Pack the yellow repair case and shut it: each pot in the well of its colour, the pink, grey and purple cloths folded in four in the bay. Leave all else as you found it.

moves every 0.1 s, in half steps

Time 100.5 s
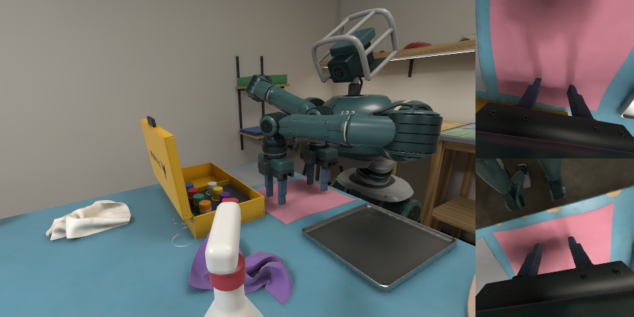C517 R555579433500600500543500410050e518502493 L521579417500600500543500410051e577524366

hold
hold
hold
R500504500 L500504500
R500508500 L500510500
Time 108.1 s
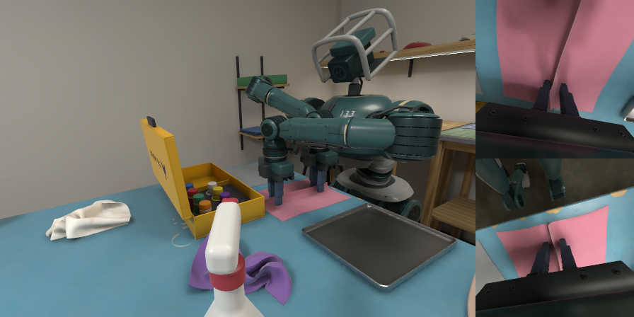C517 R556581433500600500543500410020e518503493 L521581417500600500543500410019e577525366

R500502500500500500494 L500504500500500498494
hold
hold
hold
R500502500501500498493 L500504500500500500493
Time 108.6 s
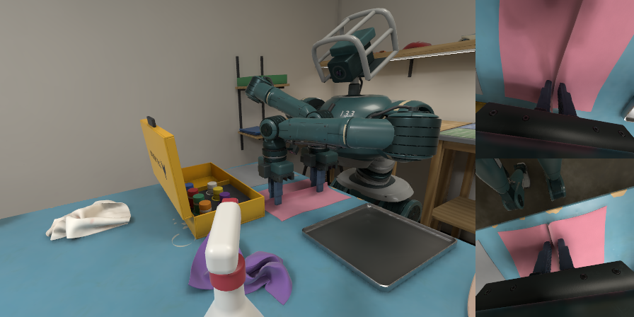C517 R556581433500600500543500410014e518503493 L521581417500600500543500410014e577525366

R500502500501500498493 L500504500500500500493
R498502500500500500500
R498502500500500500495 L500504498500500500495
R500502498500500500500
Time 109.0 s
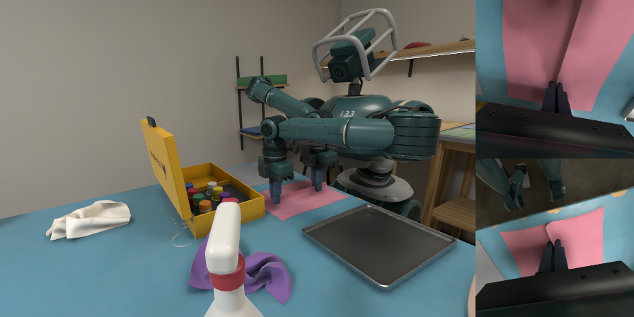C517 R556581433500600500543500410002e517503493 L521581417500600500543500410002e577525366

R500502498
hold
hold
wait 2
R500496500 L501498498
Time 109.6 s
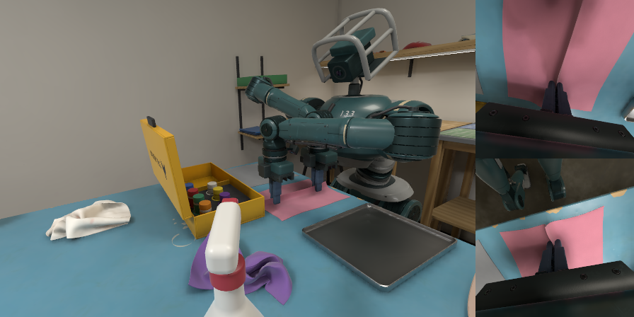C517 R556581433500600500543500410002e517503493 L521581417500600500543500410002e577525366

R500486498 L501488498
R501472498e508482506 L501472498
R501462498 L501460498
R501456496 L501456498
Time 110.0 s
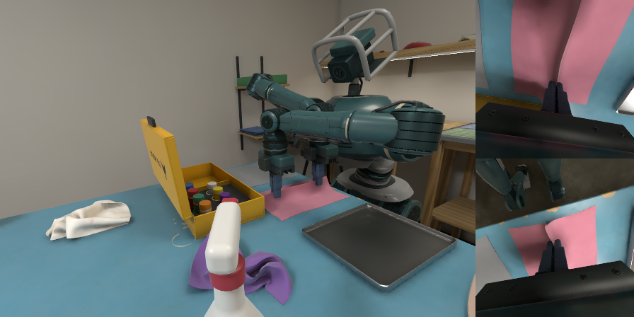C517 R556575432500600500543500410002e519501494 L522575416500600500543500410002e578523366

R501456496 L501458498
R501458498 L501458496
R503458497 L501458496
R503458495 L501456496e507476503
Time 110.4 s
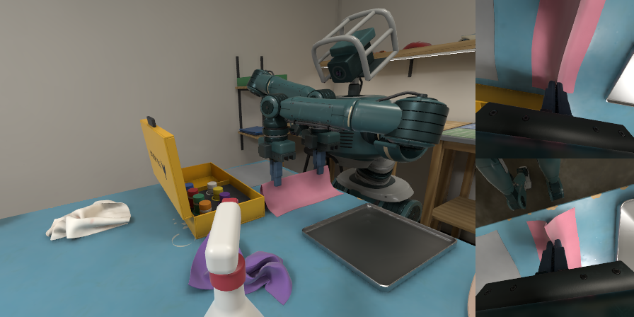C517 R556567432500600500543500410002e520498496 L522567415500600500543500410002e579519366

R503458495 L503458497e505476505
R501462496 L503462497e505482503
R501466498 L501468498e503486503
R500476498 L500474498
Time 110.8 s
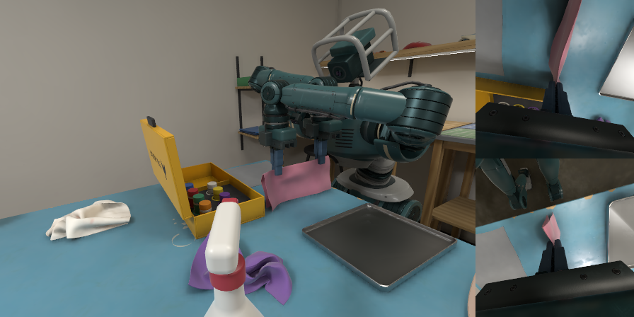C517 R557558431500600500543500410002e521495496 L522558415500600500543500410002e580515367

R500484500 L500484500
R500492500 L500492500
hold
hold
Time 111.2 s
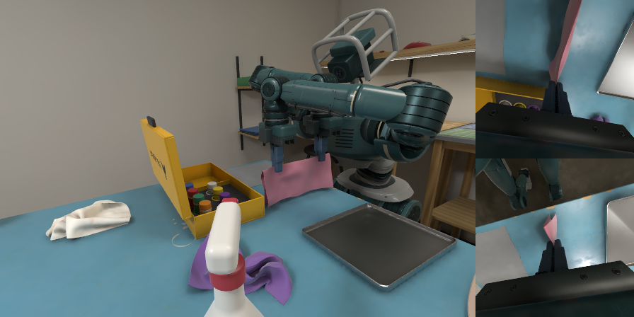C517 R557556431500600500543500410002e522494497 L522556415500600500543500410002e580514367

hold
hold
hold
hold
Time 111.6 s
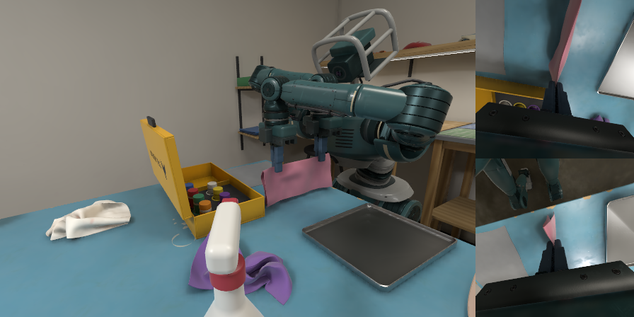C517 R557556431500600500543500410002e522494497 L522556415500600500543500410002e580514367

hold
hold
hold
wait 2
R497502505498500499500 L497502505498500499500
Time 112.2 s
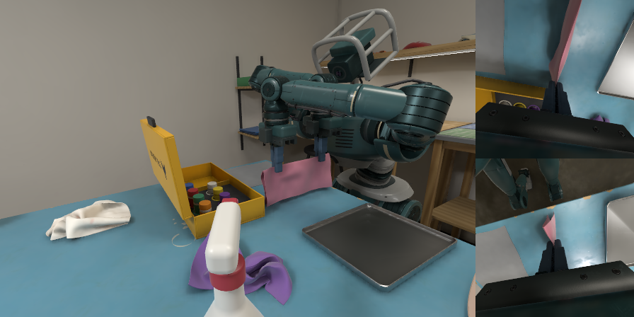C517 R557556431500600500543500410002e522494497 L522556415500600500543500410002e580514367

R494506512493500497500 L493504512495500497500
R489508521491500496500 L489508521490500494500
R487512526488500494500 L488512527488500494500
R486514528486500493500 L486514528486500495500
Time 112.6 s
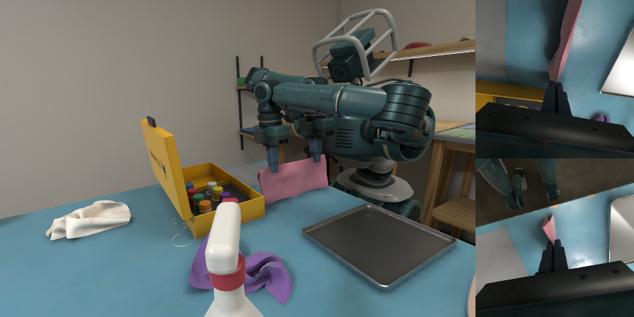C517 R555558435503600493543493410002e517495503 L520558419503600494543493410002e574513372

R486514528486500493500e471508552 L486516528486500493500
R486516526488500493500e473508550 L486516528486500493500
R487518526488500493500 L487518526486500493500
R489518523486500493500 L487520524488500494500e469486542
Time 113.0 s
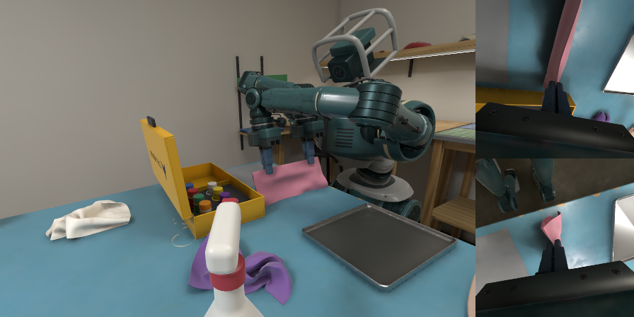C517 R552562441509598482542480412002e511497514 L517562425509598482542480412002e566512380

R487520524486500493500 L487520526488500494500e474478545
R487520524486500493500 L487518526486500495500e474486545
R487522524486500493500 L489522525486500493500e470498546
R489522523488500493500 L489522523486500493500e471504544
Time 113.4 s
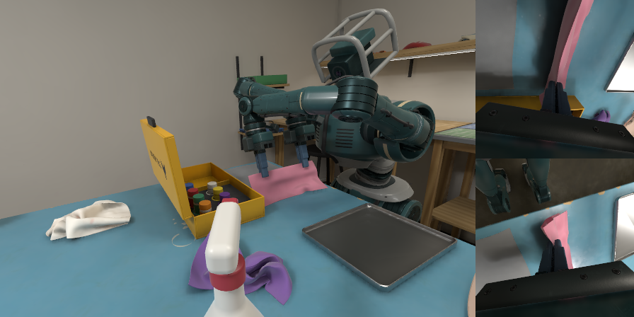C517 R549566445513595473541470414002e506502525 L515566430513596474542471414002e560509390

R491522523488500493500 L489522521486500493500e474498547
R489524521486500495500 L489524521486502495500e477492551
R488524519486500495500 L489524521488502494500e478496548
R490526519488500494500 L490526521488500494500
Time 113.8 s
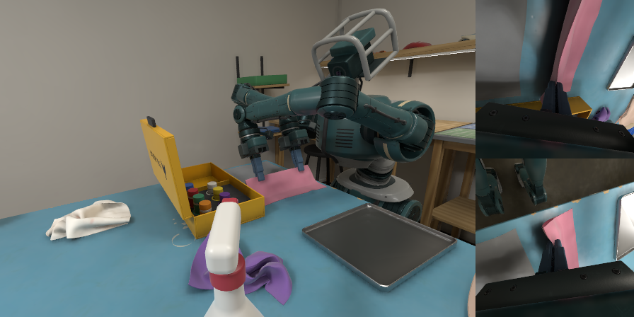C517 R547572451518591463540459418002e503508535 L512572435518591463539459418002e555508401

R490526519488500494500 L492526518488500494500
R492526516488500494500 L492526516488500494500e481508543
R493524516490500494500 L492524516490500494500e486500546
R494518512493500496500 L494518512493500497500e490500535
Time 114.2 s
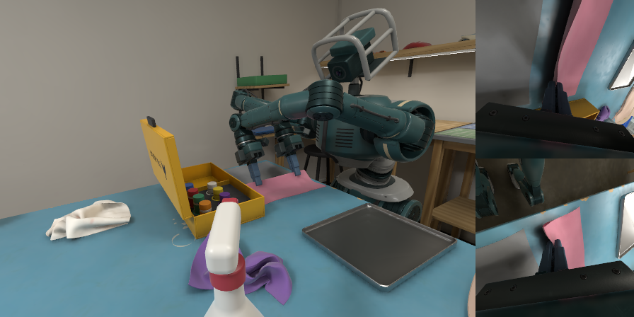C517 R545577454521587456538451421002e501515544 L511577438521587456538451421002e551510410

R496512507 L496512507496500499500
R499506502498500500500
hold
R500500500
hold
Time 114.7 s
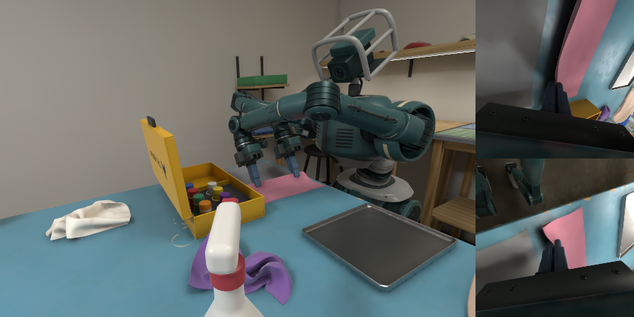C517 R545578455521587455538450422002e501517546 L510578439521587455538450422002e550511413

R500500500500500500518 L500500500500500500518
hold
hold
hold
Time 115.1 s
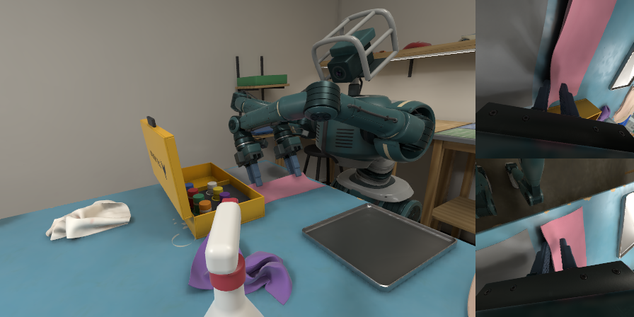C517 R545578455521587455538450422020e501517546 L510578439521587455538450422020e550511413

hold
R499496502 L500496502
R497492503 L499494504
R497490505 L497490505
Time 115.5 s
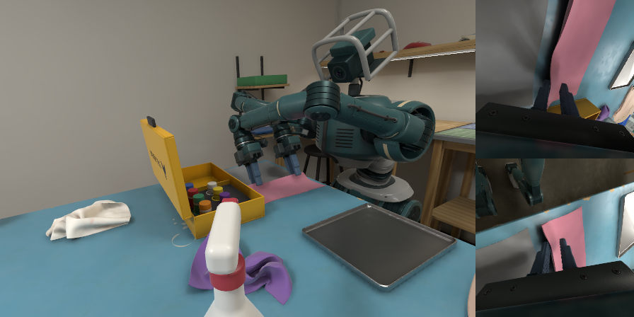C517 R544577455521587455538450422020e501517547 L510578439521587455538450422020e550511413

R497490507 L497488505
R496486507 L497486507
R496484509 L496484509
R494480510 L494478512
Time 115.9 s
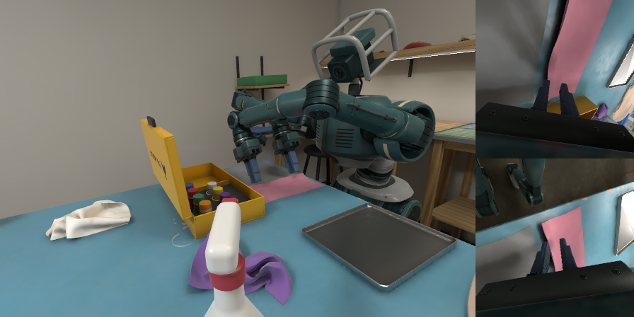C517 R544574457521587455538450422020e502516549 L509574441521587455538450422020e550510414

R495474514 L493472514
R492466516502500500500 L494464512502500500500
R490462519504504499500 L501460504504500501500
R493472512513512503500e512464497 L516466480512500506500
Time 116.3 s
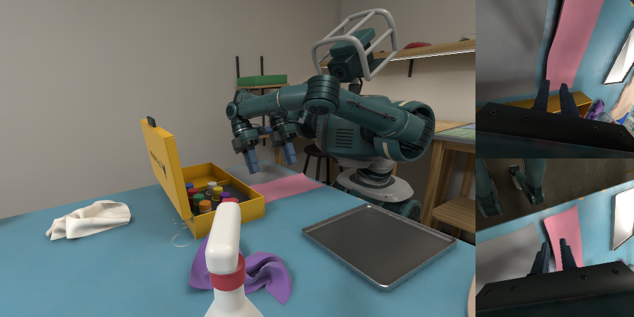C517 R542567461520588456536452420020e504514554 L509567443521588457538453420020e551507416

R495484505522520505500 L531476458519502510500
R498492499526522506500 L538482442523502511500
R500494500526522506540 L542484441523502511500
R500494500526524506500 L542484441523500511500e568486398
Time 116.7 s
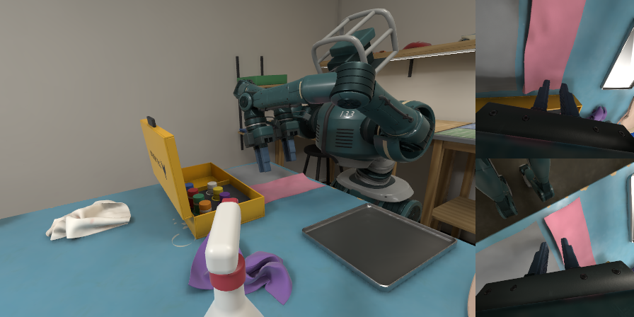C517 R541565461511595471523470408030e506505546 L517563431512595472540470413020e561502395

R500494500526524506500 L542484441525500511500e574492405
R498494500528524506500 L541484439525500511500
R500494500528524506500 L543482439523502511500
R500494498526522506500 L544482440523502511500
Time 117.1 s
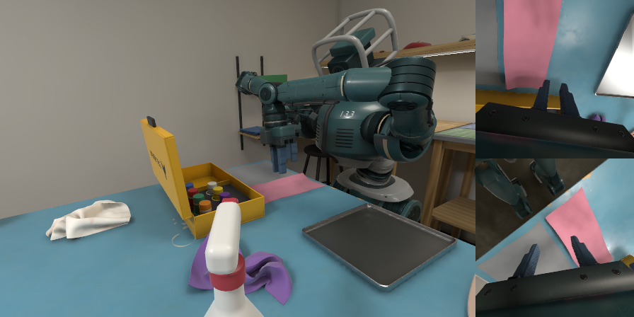C517 R541564461504599488509487401060e509497535 L525559419505599488541487410020e578502375

R499496496524522507500 L546484440523502509500
R495500489517528504500 L547488440516500507500
R493502481507532503500e516482472 L552490441507500503500e578516457
R493506477500534500500e511486479 L554490442e575512468
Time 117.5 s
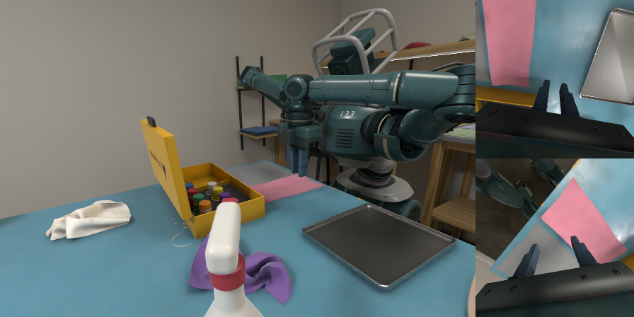C517 R540564458500600500486500401060e512492526 L537556405499600500540500409020e596507362

R490508476500536500500 L557492444e571516471
R490508474500536500500 L557496444e570520475
R490508474500534500500 L555496446
R490508474500534500500 L550496451
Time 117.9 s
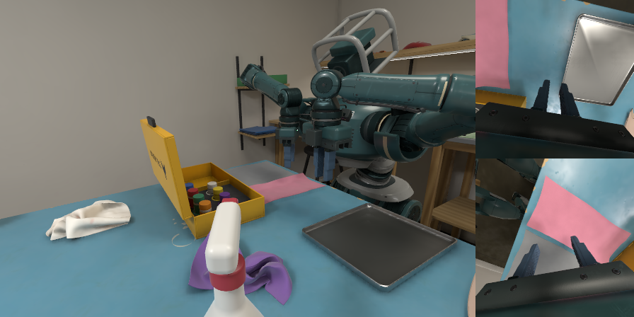C517 R538565453500600500463500407060e514491521 L547555394500600500540500409020e611511356

R490508474500536500500 L543496457
R489508472498536500500 L535496465
R490510474498534500500 L529496473
R490510474500534500500 L520498481
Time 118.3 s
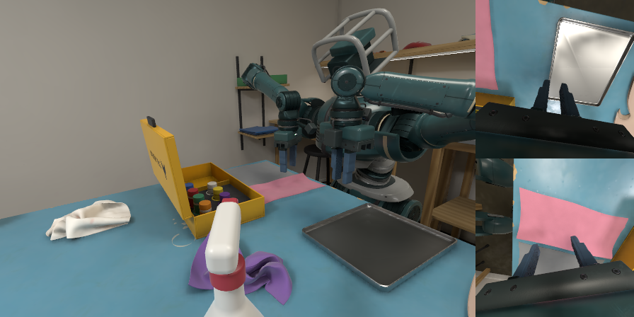C517 R536567447500600500437500422060e515490516 L555554386500600500540500409020e621516354

R490508474500536500500 L511500487
R490508474500536500500e515494476 L504500493
R492508473498534500500
R492508475498530500500
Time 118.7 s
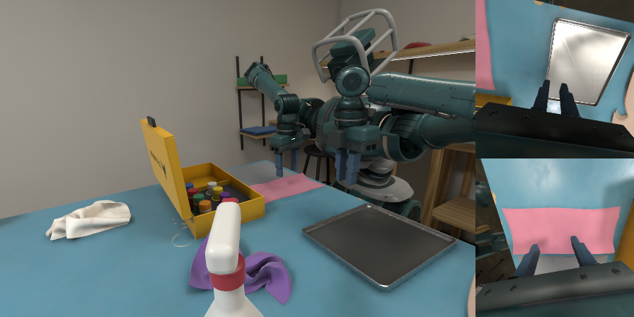C517 R534569441500600500419500441060e518490511 L556554384500600500540500409020e623517354

R493506479500528500500
R492506483500522500500
R495504487500516500500
R498502490500512500500
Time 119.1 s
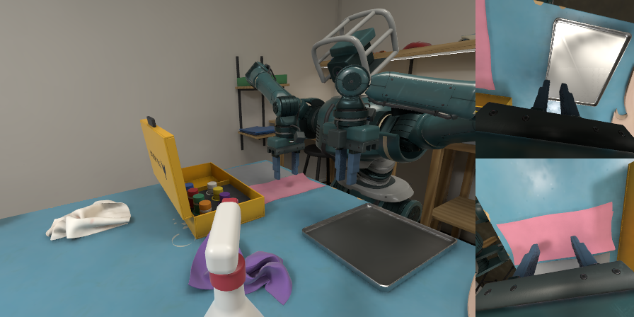C517 R532570437500600500411500454060e519490507 L556554384500600500540500409020e623517354

R499502494500508500500
hold
hold
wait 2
R499508502
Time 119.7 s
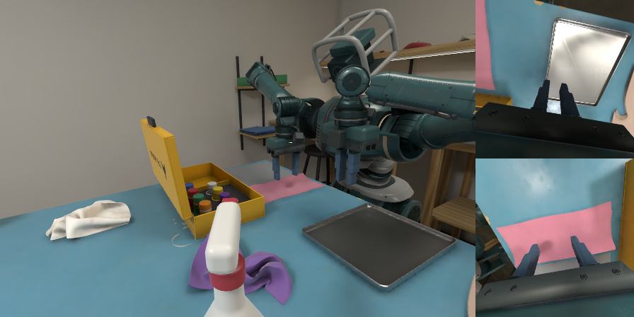C517 R532571437500600500410500456060e519490506 L556554384500600500540500409020e623517354

R497518505
R497524505
R497526505
R499528504
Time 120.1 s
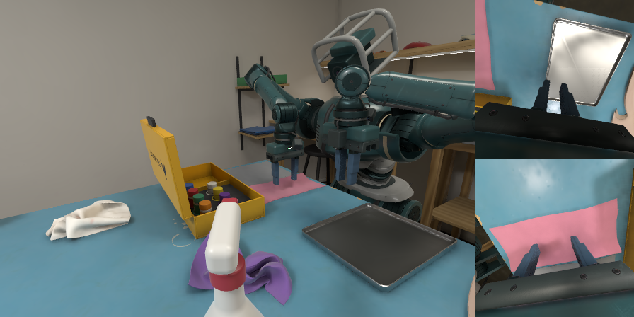C517 R531576438500600500410500456060e518492506 L556554384500600500540500409020e623517354

R499528504
R497524505
R497520505
R499514502
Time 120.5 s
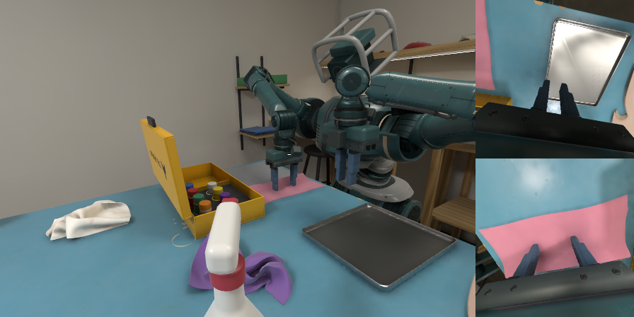C517 R531581439500600500410500456060e517494505 L556554384500600500540500409020e623517354

R499508502
hold
R500502500
R500502500
hold
R500502500500500500496
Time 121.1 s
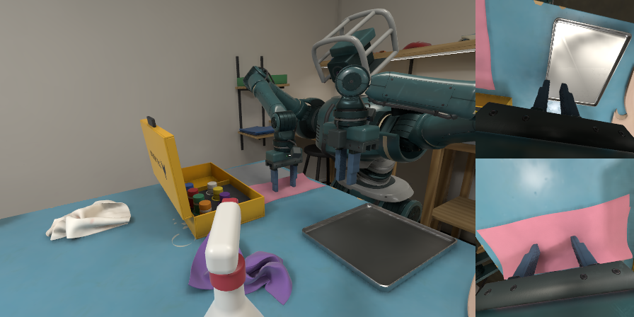C517 R531581439500600500410500456060e517494505 L556554384500600500540500409020e623517354

hold
hold
hold
R500502500500500500496
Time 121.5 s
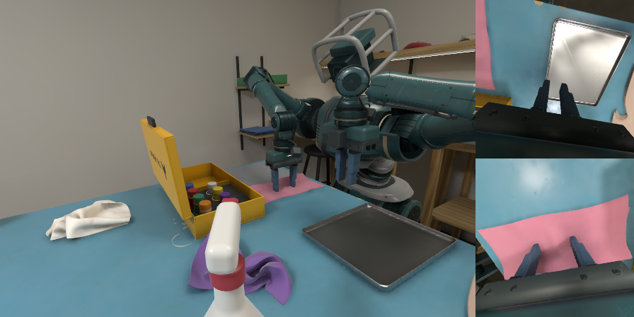C517 R531581439500600500410500456056e517494505 L556554384500600500540500409020e623517354

hold
hold
hold
R500502500500500500495
